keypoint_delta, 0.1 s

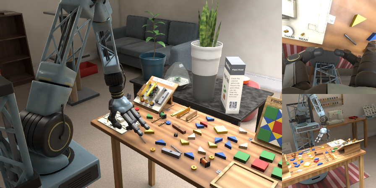R -101 707 1141, 13 99 -6, 84 -14 -53, 30, tips 0 -28 158, 30 121 161, 0 25 160, -30 121 161. Base. Camera 754, -1 41 91, 100 2 0

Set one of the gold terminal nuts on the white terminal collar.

R552498457496499502481504495t500500500i500503497m500500500r500503497 B500500500
